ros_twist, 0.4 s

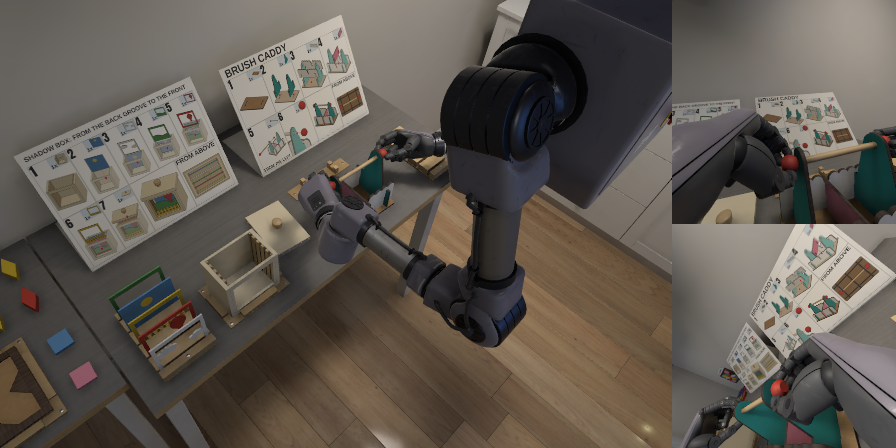R 398 -78 961, 4 100 0, 98 -4 -18, 16, tips 15 31 124, 22 64 125, 5 61 125, -12 43 56, -28 40 51. L 404 109 963, 39 -62 -68, -87 0 -50, 15, tips 15 -32 124, 22 -64 125, 5 -60 125, -12 -43 56, -28 -40 51. Base. Camera -137 674 1828, 41 -46 -79, -70 -72 5

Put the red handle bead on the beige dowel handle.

right_twist: {linear: {x: 0.000, y: 0.003, z: 0.001}, angular: {x: 0.05, y: 1.12, z: 0.00}}
right_gripper: {position: 0.001}
right_thumb: {thumb_x: 0.000, thumb_y: 0.012, thumb_z: -0.005}
right_index: {index_x: 0.000, index_y: -0.007, index_z: -0.003}
right_middle: {middle_x: 0.000, middle_y: -0.007, middle_z: -0.002}
right_ring: {ring_x: 0.000, ring_y: 0.000, ring_z: 0.000}
right_little: {little_x: 0.000, little_y: 0.000, little_z: 0.000}
left_twist: {linear: {x: 0.000, y: 0.000, z: 0.000}, angular: {x: 0.00, y: 0.00, z: 0.00}}
left_gripper: {position: 0.001}
left_thumb: {thumb_x: 0.001, thumb_y: -0.005, thumb_z: -0.004}
left_index: {index_x: 0.000, index_y: 0.004, index_z: -0.002}
left_middle: {middle_x: 0.000, middle_y: 0.000, middle_z: 0.000}
left_ring: {ring_x: 0.000, ring_y: 0.000, ring_z: 0.000}
left_little: {little_x: 0.000, little_y: 0.000, little_z: 0.000}
cmd_vel: {linear: {x: 0.000, y: 0.000}, angular: {z: 0.000}}
